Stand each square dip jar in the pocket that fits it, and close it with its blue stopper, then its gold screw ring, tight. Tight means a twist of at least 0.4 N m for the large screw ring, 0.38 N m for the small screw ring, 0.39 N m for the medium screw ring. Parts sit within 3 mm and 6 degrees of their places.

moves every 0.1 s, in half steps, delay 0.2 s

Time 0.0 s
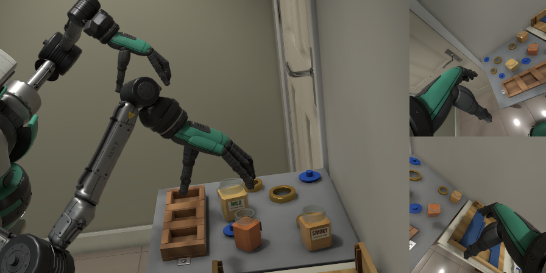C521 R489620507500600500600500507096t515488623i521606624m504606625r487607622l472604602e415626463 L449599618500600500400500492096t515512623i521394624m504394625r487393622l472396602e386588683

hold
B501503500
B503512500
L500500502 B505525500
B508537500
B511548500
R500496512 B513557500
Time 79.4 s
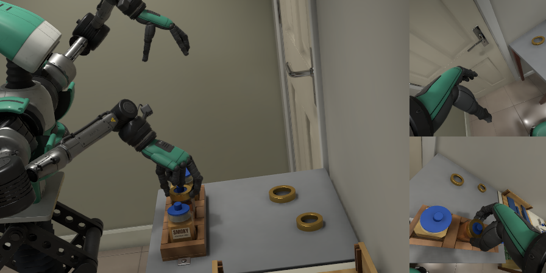C521 R465654576500600500596500471044t512518624i525575625m506577625r490543556l478542551e392610513 L459599688500600500400500492096t515512623i521394624m504394625r487393622l472396602e397588754

hold
Rt513541485i496480495m499479493
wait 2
R500500498500498498500t508522495i498490498m499489497
R500500498500492498500t499500500i501500500m500499500
R500500498500494500500t500499500i500501500m500501500
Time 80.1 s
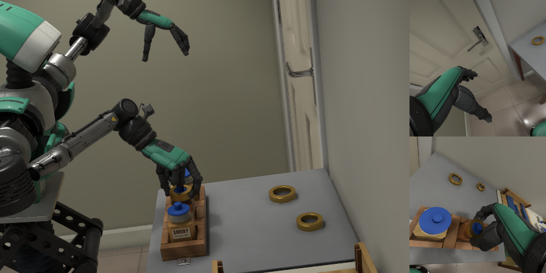C521 R465654576500600500595500469044t512518624i525575625m507577625r490543556l478542551e393610513 L459599688500600500400500492096t515512623i521394624m504394625r487393622l472396602e397588754

R500498498t500499500i500502500m500502500
R500498500500500500500t501500500i499502500m500502500
R500496500t500499500i500503500m500503500
R500498500t501492499i499508500m500508500r500499504l500499503
Rt502493499i499507500m500506500
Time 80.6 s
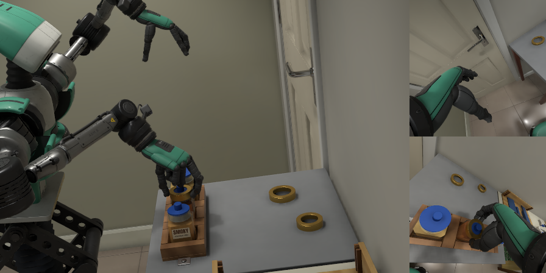C521 R465654575500600500596500473050t512514624i525578625m506579626r490543556l478542551e391611513 L459599688500600500400500492096t515512623i521394624m504394625r487393622l472396602e397588754

Rt502496500i499503500m500502500r500498507l501498506
Rt502501501m500498500l500499503
Rr500500504l500500503
R500488500t501502500i500499500r500500502l500500502
R500470500500498500500r500500502
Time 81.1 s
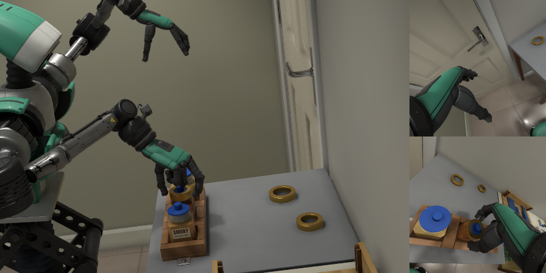C521 R466654575500600500596500473061t514508624i524584625m507584626r490541562l478540556e391611513 L459599688500600500400500492096t515512623i521394624m504394625r487393622l472396602e397588754

R516454496500488500500
R546444489500476500500r500500502l501500501
R576454482500466500500t500494500i500506500m500506500r500499501
R600476476500462500500
R609502472500460498500l500499501e534482513 Le500500500
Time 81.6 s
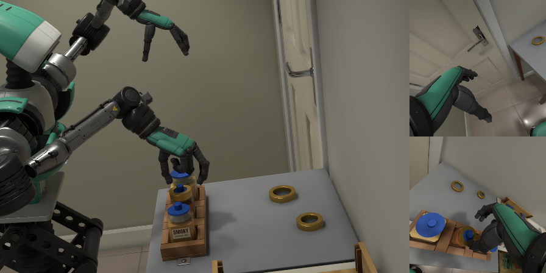C521 R471644574500600500599500484058t515510624i524583625m506583626r490541566l478540558e392609513 L459599688500600500400500492096t515512623i521394624m504394625r487393622l472396602e397588754

R611518472500460498500
R609524472500460498500
R607534474500460498500
R607538474500460498500
R607542474500460498500
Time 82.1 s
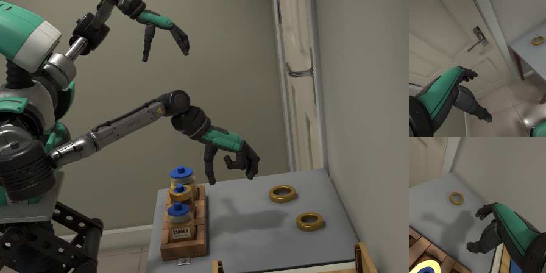C521 R498646568499600500598501519070t515504624i524589625m507589626r490540566l478539559e402605517 L459599688500600500400500492096t515512623i521394624m504394625r487393622l472396602e397588754

R607544474500460496500
R605550474500460496500e585516566
R596550476500464498500
R580544480498470498500
R556538487498478498500
